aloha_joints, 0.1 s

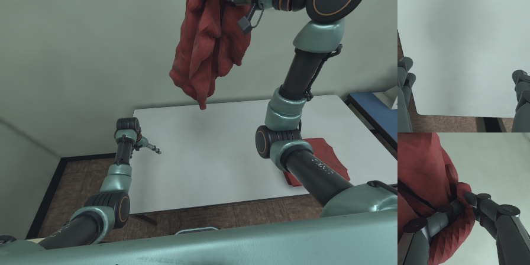R joints 52 2 121 46 -89 -49, 579 -82 789, 71 70 -9, -45 55 71, 2, tips 0 -10 145, 12 7 147, -12 12 148. L joints 23 0 69 0 -92 90, 544 238 140, 0 0 -100, 0 -100 0, 126, tips 0 75 145, 12 -74 147, -12 -74 147. Torso joints 888. Base. Head -6 54. Camera 127 -7 879, 58 -6 -81, -10 -100 0
[0.410, 0.000, 1.196, 0.000, -1.604, 1.571, 1.00, 0.000, 0.075, 0.145, 0.012, -0.074, 0.147, -0.012, -0.074, 0.147, 0.902, 0.042, 2.119, 0.807, -1.556, -0.853, 0.01, 0.000, -0.010, 0.145, 0.012, 0.007, 0.147, -0.012, 0.012, 0.148, 0.888, 0.000, 0.000, 0.000, -0.099, 0.950]

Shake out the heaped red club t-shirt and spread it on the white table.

[0.409, 0.000, 1.196, 0.000, -1.605, 1.571, 1.00, 0.000, 0.075, 0.145, 0.012, -0.074, 0.147, -0.012, -0.074, 0.147, 0.901, 0.043, 2.120, 0.808, -1.554, -0.853, 0.00, 0.000, 0.022, 0.125, 0.012, -0.019, 0.132, -0.012, -0.017, 0.133, 0.888, 0.000, 0.000, 0.000, -0.100, 0.950]
